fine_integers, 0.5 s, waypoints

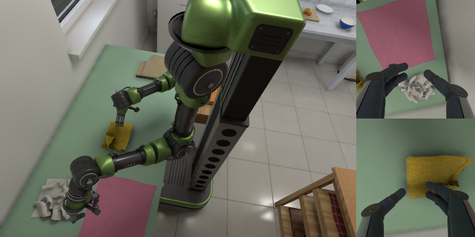R 414 17 220, 16 12 -98, -12 99 10, 39, tips 0 -29 146, 12 28 147, -12 28 147. L 376 496 326, 0 -1 -100, 36 93 0, 32, tips 0 25 146, 12 -24 147, -12 -24 147. Base. Camera 92 625 1190, 2 -58 -82, -98 -16 9
41445,1660,21971,-1710,29599,1706,3937,0,-2883,14560,1151,2772,14657,-1152,2756,14670,37597,49559,32560,5751,30853,-72,3178,0,2516,14555,1151,-2372,14675,-1152,-2374,14674,0,0,0

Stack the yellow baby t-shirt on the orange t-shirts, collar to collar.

41672,1222,21369,-1384,30055,1983,3430,0,-2778,14560,1152,2672,14657,-1151,2653,14670,37589,49569,32555,5750,30852,-69,3185,0,2523,14551,1151,-2380,14669,-1152,-2373,14668,4,2,0
